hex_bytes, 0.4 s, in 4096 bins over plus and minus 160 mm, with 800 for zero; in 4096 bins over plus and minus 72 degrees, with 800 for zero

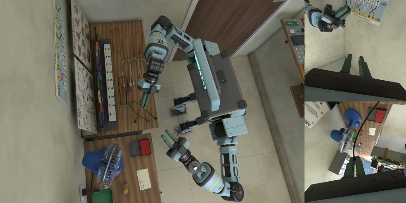R 75 1043 292, -23 56 -80, 84 53 13, 7. L 174 956 122, -68 -38 63, -66 -8 -75, 22. Base. Camera 1436, 11 95 28, 99 -11 0

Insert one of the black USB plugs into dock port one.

7247186E8852795780FFF8297EC8B96C487E46ACDB800800800
